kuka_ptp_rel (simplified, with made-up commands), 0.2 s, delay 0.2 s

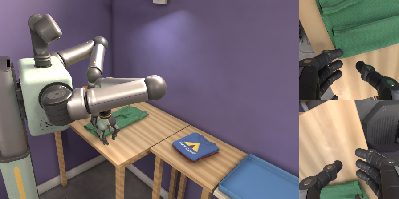R joints 101 19 -102 144 -78 -9 34, 314 -66 73, 14 5 -99, -99 1 -14, 24, tips 0 -22 145, 23 20 147, 0 20 146, -23 20 146. L joints 107 17 -108 142 -71 -8 32, 321 62 73, 14 -5 -99, 99 0 14, 24, tips 0 22 145, 23 -20 147, 0 -20 147, -23 -20 147. Torso joints 675. Base. Camera -33 -1016 788, 47 77 -43, 87 -49 6

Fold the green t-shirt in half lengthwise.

R: PTP_REL {A1 -0.01, A2 0.07, A3 -0.01, A4 0.02, A5 0.01, A6 -0.02, A7 -0.05}
R: GRIP(24.2)
L: PTP_REL {A1 0.00, A2 -0.05, A3 0.01, A4 -0.04, A5 -0.01, A6 0.03, A7 0.01}
L: GRIP(24.1)
SET_base({forward -2.7, left 2.8, turn_left 4.17})
